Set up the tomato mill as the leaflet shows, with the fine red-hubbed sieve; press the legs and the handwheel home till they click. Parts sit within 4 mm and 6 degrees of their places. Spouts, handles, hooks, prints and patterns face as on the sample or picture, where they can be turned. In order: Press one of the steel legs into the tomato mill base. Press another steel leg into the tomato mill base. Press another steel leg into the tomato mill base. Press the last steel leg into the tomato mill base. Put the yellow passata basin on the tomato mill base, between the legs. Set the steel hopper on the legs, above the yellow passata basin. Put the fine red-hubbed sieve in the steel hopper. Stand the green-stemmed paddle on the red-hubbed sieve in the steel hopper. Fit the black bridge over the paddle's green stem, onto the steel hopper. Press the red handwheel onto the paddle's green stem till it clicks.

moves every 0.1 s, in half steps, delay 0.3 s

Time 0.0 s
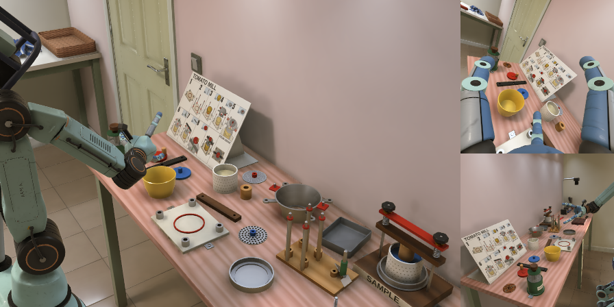C529 R437681604505506600600500495142t500418647i571541647m429541647e373622514

hold
R500494500
R500482500e500482500
R500464500e501464501
R501452501e499456499
R501446501500500500500e493458496
R500448500e496458499
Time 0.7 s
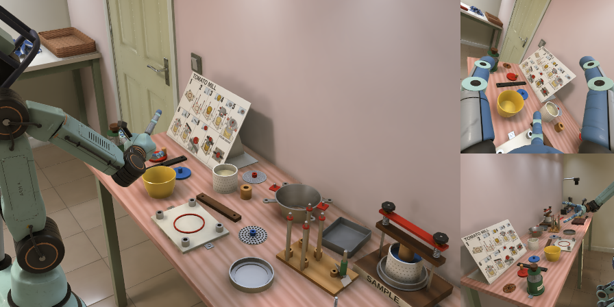C529 R437678604505506600600500494142t500418647i571541647m429541647e373621514

R500456500e500456500
R501460501e504454501
R500468500e510454504
R499482499e516458507
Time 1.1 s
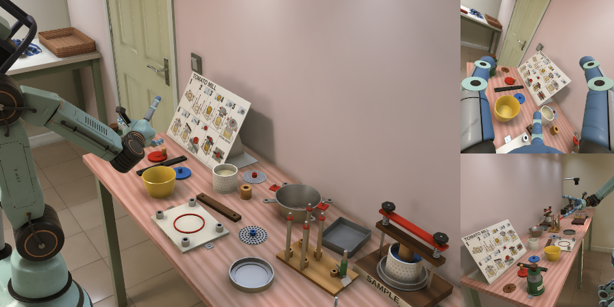C529 R437667604505506600600500495142t500418647i571541647m429541647e371611513

R500496500
R500504500
hold
hold
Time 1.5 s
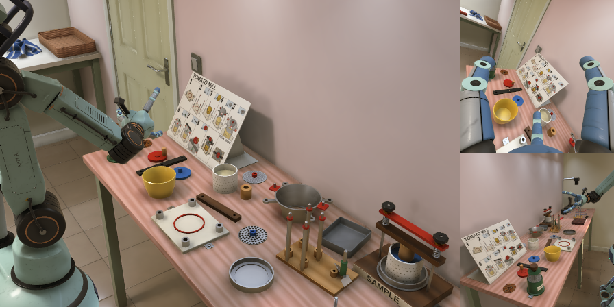C529 R437661604506506600600500494142t500418647i571541647m429541647e373602514

hold
B500499502
B500494512
B500486528
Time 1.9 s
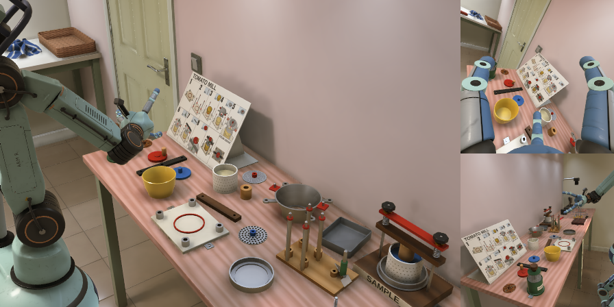C529 R437661604506506600600500494142t500418647i571541647m429541647e374601514

B501478543
B501472554
B502469561
B502469563
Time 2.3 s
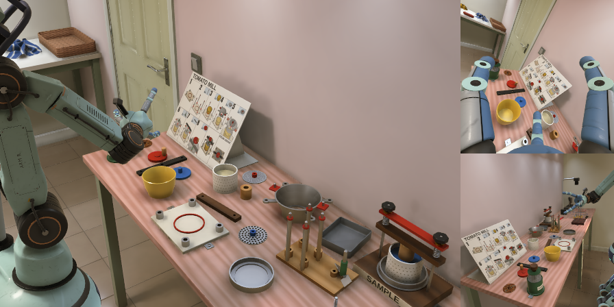C529 R433661604498506600600500502142t500418647i571541647m429541647e378601510

B501472557
B501477547
B501483535
B500491519
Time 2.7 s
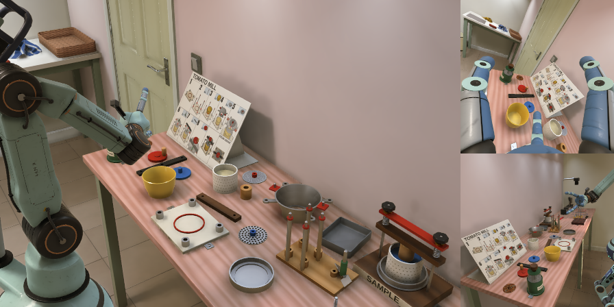C529 R428661603482506598598500518142t500418647i571541647m429541647e386601502

B499495509
B497493516
B495485533
B493477549
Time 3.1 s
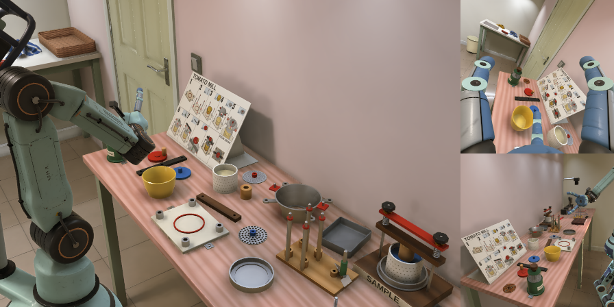C529 R424661602473506596596500527142t500418647i571541647m429541647e393601496

B492471559
B491468565
B491470563
B492474555
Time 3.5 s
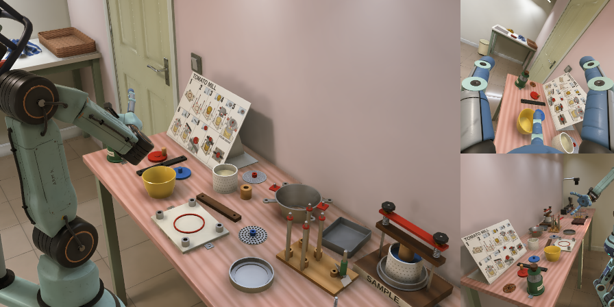C529 R418661598463506593593500537142t500418647i571541647m429541647e398601492

B494480542
B496487526
B498495511
B497495513
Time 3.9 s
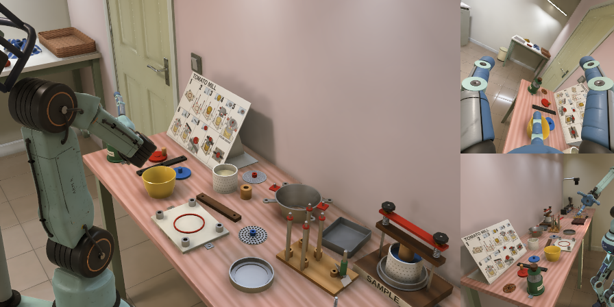C529 R409661590446506584584500555142t500418647i571541647m429541647e411601480

B492490528
B486481545
B482475558
B481473563
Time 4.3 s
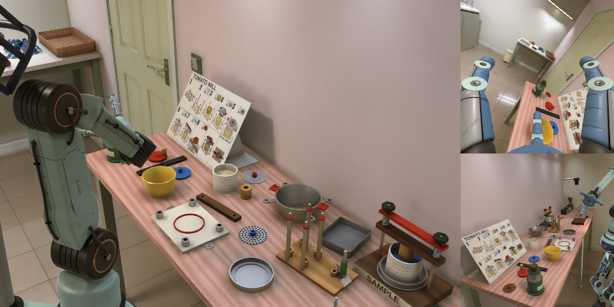C529 R405662588441506580581500559142t500418647i571541647m429541647e414601478

B482473563
B484476557
B487481547
B491487532
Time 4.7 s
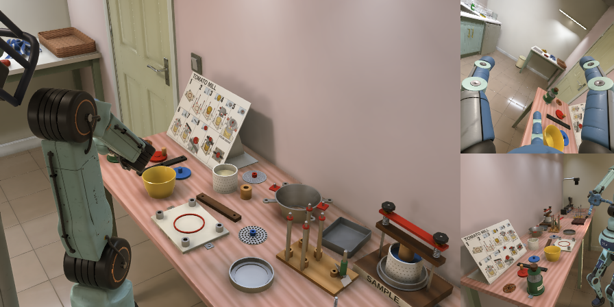C529 R399661575429506570570500571142t500418647i571541647m429541647e423601470

hold
hold
hold
hold
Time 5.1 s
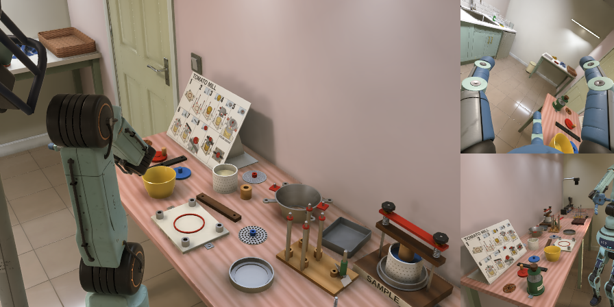C529 R395661565421506561561500579142t500418647i571541647m429541647e433601463

hold
hold
hold
hold
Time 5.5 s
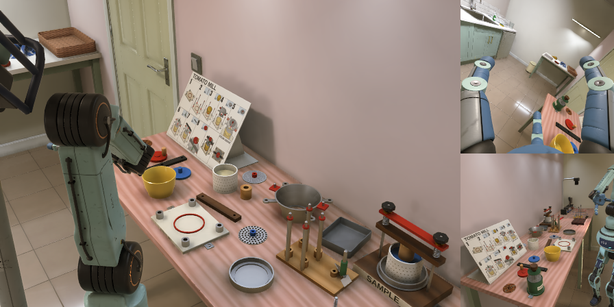C529 R394661566421506561561500579142t500418647i571541647m429541647e433601464

hold
hold
R508502500496500493500t500512500i490494500m510494500
R518502501491500486500
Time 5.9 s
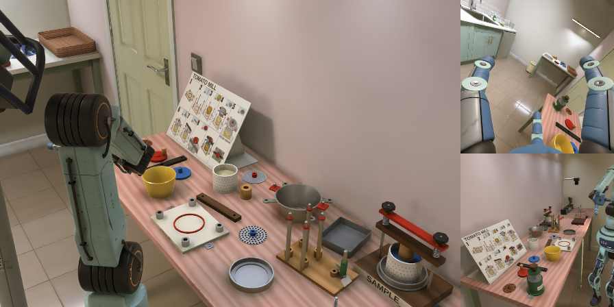C529 R394661566421506561561500579142t500418647i571541647m429541647e433601463

R531504502485502478500t500511500i491495500m509495500
R540508502480504469500t500507499i491495499m509495499
R548508502477504464500t500506500i491495500m509495500
R554508505474504461500t500505500i491495500m509495500
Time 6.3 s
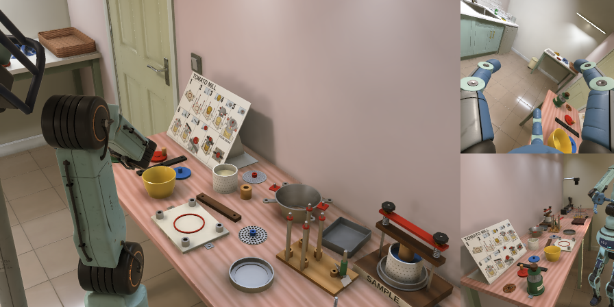C529 R398662566422518560561499579124t500430647i561535647m439535647e431601460

R557510505472504459500t500506500i490494500m510494500
R558510503474504458500t500507500i490494500m510494500
R559512502474504458500t500508500i490494500m510494500
R562514502474506458500t500508500i490494500m510494500
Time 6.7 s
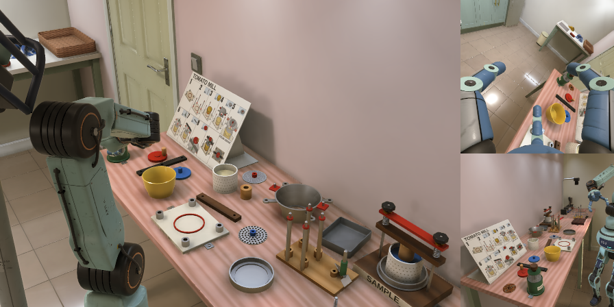C529 R408665567432546557563497578107t500436647i552530647m448530647e429602455

R566514500474506455500t500508500i490494500m510494500
R572516497474504455500t500508500i490494500m510494500
R579520496472504457500t500508500i489494500m511494500
R583522494472504457500t500511500i489494500m511494500
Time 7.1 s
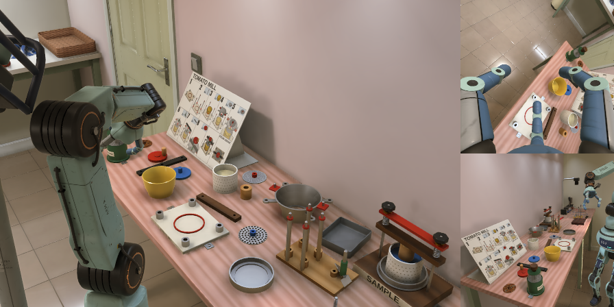C529 R422669567453574547564492577083t500445647i541523647m459523647e429602456

R592526489474504458500t500512500i489494500m511494500
R597528483477504461500t500512500i490494500m510494500
R599528479482504466500t500512500i495497500m505497500
R601530473485502472500t500513500i496498500m504498500
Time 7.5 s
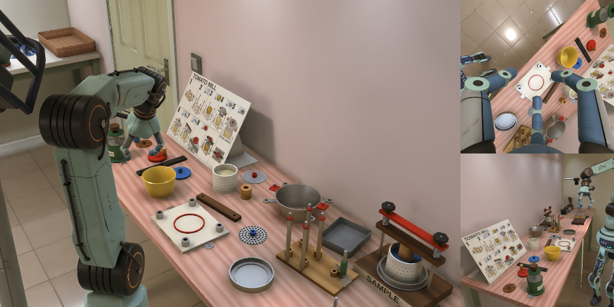C529 R441673566482593532562486577057t500456647i529516647m471516647e431601462

R603530469488502480500t500507500i498499499m502499499
R603530466493502487500t500505498i490494496m510494496
R601530464496500493500t500504500i499499500m501499500
R600530463497500494500t500506498i494497498m506497498
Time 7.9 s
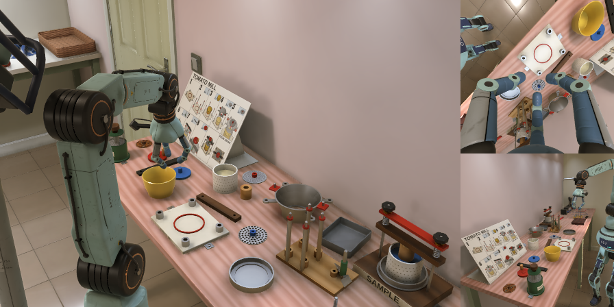C529 R463679561504598521561481577036t500471647i521512647m479512647e431601468

R603530466496500496500t500510497i491495496m509495496
R601530470493500499500t500501500i503502501m497502501
R603532471492500500500
R604532473492500500500
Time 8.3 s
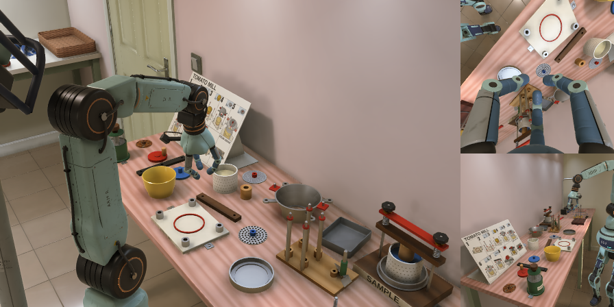C529 R489685553510598518560480577020t500479645i514508645m486508645e433601475

R606530474492500503500t500498501
R606532474490500504500
R604532478489500506500
R606532480489500506500
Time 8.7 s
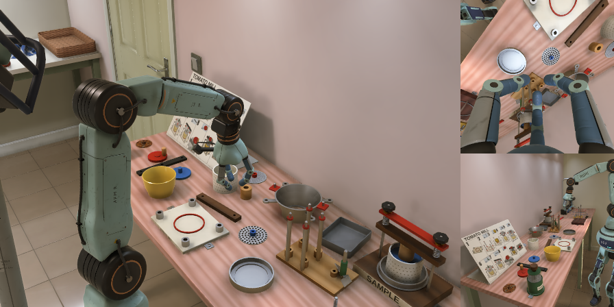C529 R512691547508599512561485578029t500477646i519511646m481511646e444603486

R597528483490500507500
R585524484490500507500
R565518488493500504500
R542512494496500501500
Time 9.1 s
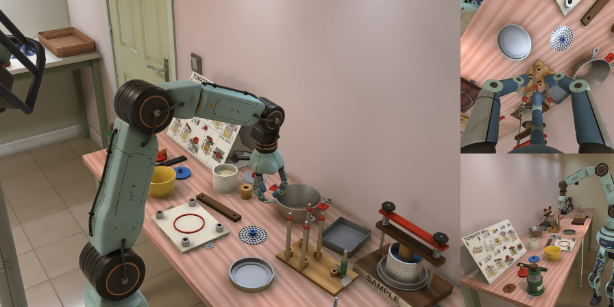C529 R532697543504600505561494579030t500477646i520511647m480511647e458608494

R520506497
hold
hold
hold
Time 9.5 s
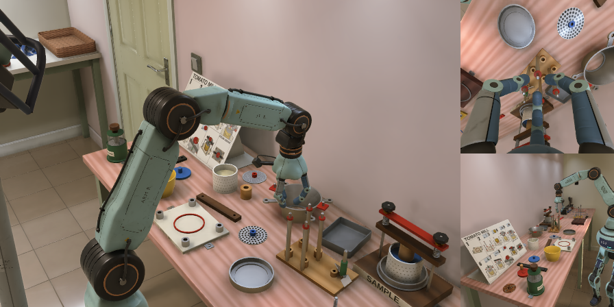C529 R544700541500600500561500579030t500477646i520511647m480511647e472615499

R500500500
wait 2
R506504500499500501500
R511510500
R510520501
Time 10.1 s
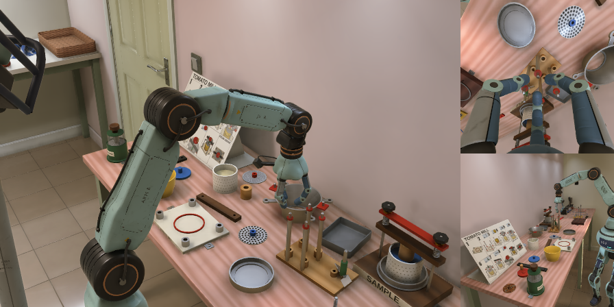C529 R544700541500600500561499579030t500477646i520511647m480511647e472614499

R503530500
R499544499
R499560499
R500570500
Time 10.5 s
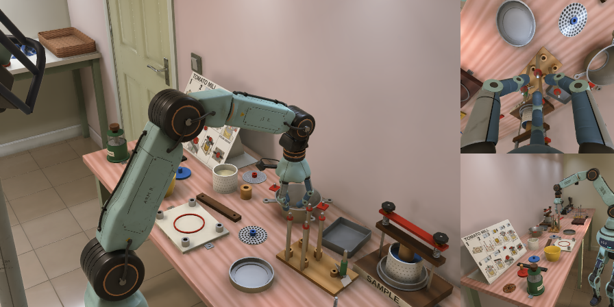C529 R546704541500600500561500579030t500477646i520511647m480511647e474616500

R500574500
R499572499
R499560499
R500546500
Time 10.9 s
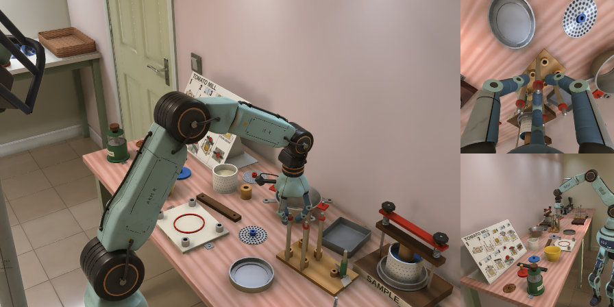C529 R546717541500600500561501579030t500477646i520511647m480511647e477618502

R500532500
R500516500
hold
hold
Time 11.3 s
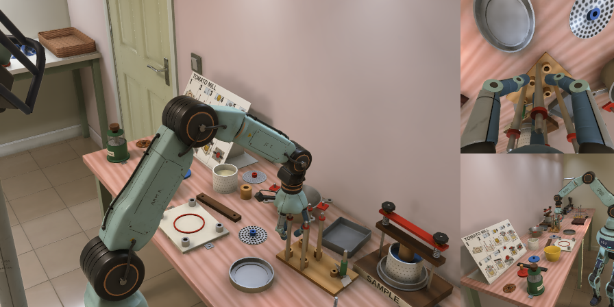C529 R546729541500600500561501579030t500477646i520511647m480511647e481622505

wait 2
R501500501t500511500i490494500m510494500
R503500503
Rt500509500i493496500m507496500
Rt500504498i494497497m506497497
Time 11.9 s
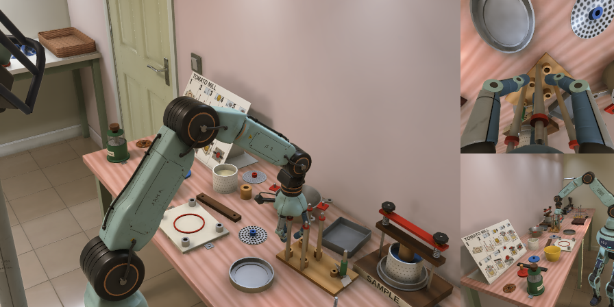C529 R546730541500600500561500579027t500479646i519511647m481511647e482623506

Rt500507496i490494494m510494494
Rt500511494i485491491m515491491
Ri486492492
hold
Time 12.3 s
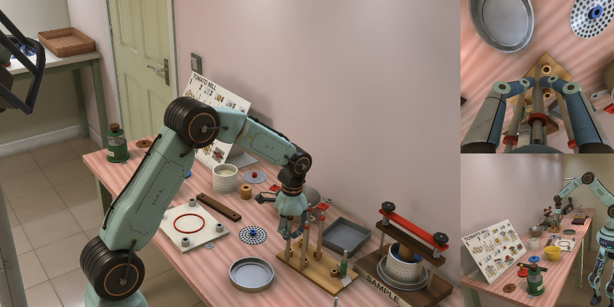C529 R546730541500600500561500579009t500488646i511506646m489506646e482623506

hold
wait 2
R500484500
R500464500
R499440501
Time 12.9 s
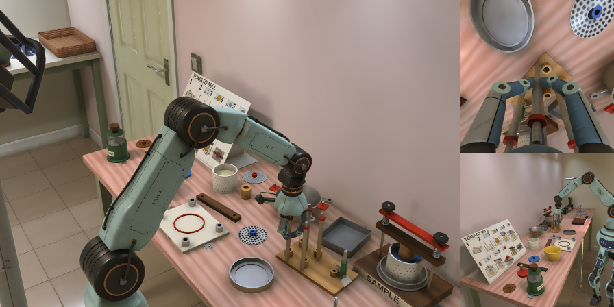C529 R546730541500600500561500579007t500488645i510505646m490506646e482623506

R494424506501498499500
R476420524506492494500
R453432543511486488500
R435458559517482483500
